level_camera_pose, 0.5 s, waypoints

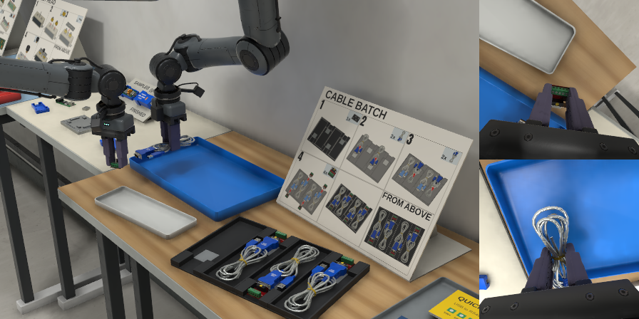R -202 725 1689, 0 100 0, 61 0 -80, 23. L -327 716 1569, 0 100 1, -92 -1 40, 25. Base. Camera 1645, -1 42 91, 100 3 0
R449681672500600500561500420023 L418679642500600501408499540025 B500500500

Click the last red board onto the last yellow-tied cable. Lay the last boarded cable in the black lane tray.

R450681672500600500560500420000 L421679648500600500436500577000
